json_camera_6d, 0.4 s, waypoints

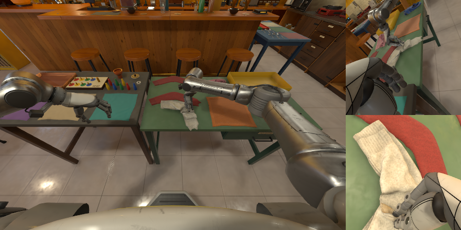R 108 -39 784, 12 95 28, -17 -26 95, 0, tips 17 43 135, 27 54 136, 6 53 136, -11 52 131. L -342 14 529, 0 64 77, -87 38 -32, 69, tips 12 -8 134, 25 -94 135, 7 -93 135, -11 -94 131. Base. Head 0 50. Camera 1415, 0 -64 -77
{"right": {"position": [0.108, -0.039, 0.784], "rotation": [-0.977, 0.165, -0.132, -0.173, -0.262, 0.949], "gripper": 0.000, "thumb": [0.017, 0.043, 0.135], "index": [0.027, 0.054, 0.136], "middle": [0.006, 0.053, 0.136], "ring": [-0.011, 0.052, 0.131]}, "left": {"position": [-0.342, 0.014, 0.529], "rotation": [0.497, 0.669, -0.553, -0.868, 0.381, -0.320], "gripper": 0.069, "thumb": [0.012, -0.008, 0.134], "index": [0.025, -0.094, 0.135], "middle": [0.007, -0.093, 0.135], "ring": [-0.011, -0.094, 0.131]}, "base": [0.000, 0.000, 0.000], "head": [-0.002, 0.871]}

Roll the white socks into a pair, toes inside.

{"right": {"position": [0.114, -0.015, 0.763], "rotation": [-0.977, 0.165, -0.133, -0.158, -0.150, 0.976], "gripper": 0.000, "thumb": [0.020, 0.064, 0.127], "index": [0.022, 0.042, 0.131], "middle": [0.006, 0.046, 0.132], "ring": [-0.011, 0.052, 0.131]}, "left": {"position": [-0.342, 0.014, 0.529], "rotation": [0.497, 0.669, -0.553, -0.868, 0.381, -0.320], "gripper": 0.069, "thumb": [0.011, -0.008, 0.134], "index": [0.025, -0.094, 0.135], "middle": [0.007, -0.093, 0.135], "ring": [-0.011, -0.095, 0.131]}, "base": [0.000, 0.000, 0.000], "head": [-0.001, 0.871]}
